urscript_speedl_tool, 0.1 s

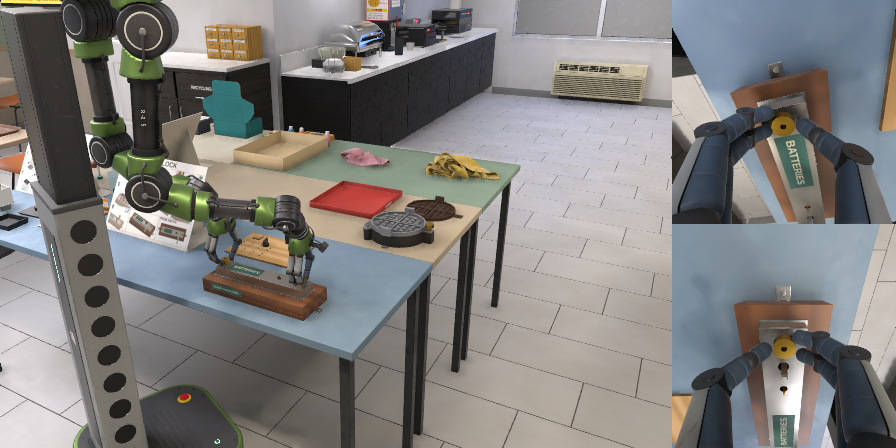R -110 809 1470, 0 100 -2, -41 -2 -91, 24, tips 0 -22 144, 12 18 145, -12 20 145. L -353 811 1609, 0 100 0, 75 0 66, 24, tips 0 22 145, 12 -20 145, -12 -20 146. Base. Camera 902, -1 40 92, 100 2 0

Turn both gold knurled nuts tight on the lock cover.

speedl(in_tool([0.000, 0.005, 0.003, -0.03, 0.01, -2.23]), a=5) # right
rq_move(199) # right
set_thumb([0.000, 0.000, 0.000]) # right
set_index([0.000, 0.009, 0.006]) # right
set_middle([0.000, 0.012, 0.010]) # right
speedl(in_tool([0.005, -0.002, 0.000, 0.00, 0.03, -2.22]), a=5) # left
rq_move(199) # left
set_thumb([0.000, 0.015, 0.003]) # left
set_index([0.000, 0.000, 0.000]) # left
set_middle([0.000, -0.009, 0.005]) # left
set_base([0.000, 0.000, 0.00])
